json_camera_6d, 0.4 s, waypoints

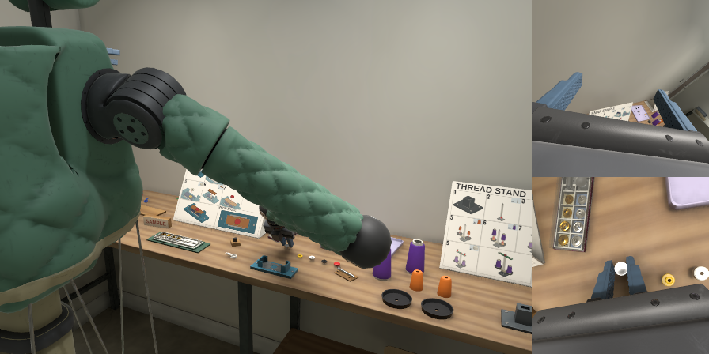R 78 240 1553, 27 67 69, 87 14 -47, 19. L -599 -477 1704, 92 1 39, 39 -7 -92, 110. Base. Camera 711, -1 -96 -29
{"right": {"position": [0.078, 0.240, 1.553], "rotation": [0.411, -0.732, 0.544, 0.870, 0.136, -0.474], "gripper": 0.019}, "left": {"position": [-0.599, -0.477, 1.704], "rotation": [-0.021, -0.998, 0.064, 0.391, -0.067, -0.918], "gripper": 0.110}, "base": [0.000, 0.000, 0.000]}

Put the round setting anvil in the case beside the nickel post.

{"right": {"position": [-0.063, 0.196, 1.559], "rotation": [0.333, -0.743, 0.580, 0.915, 0.106, -0.390], "gripper": 0.000}, "left": {"position": [-0.599, -0.477, 1.704], "rotation": [-0.022, -0.998, 0.063, 0.391, -0.067, -0.918], "gripper": 0.110}, "base": [0.000, 0.000, 0.000]}
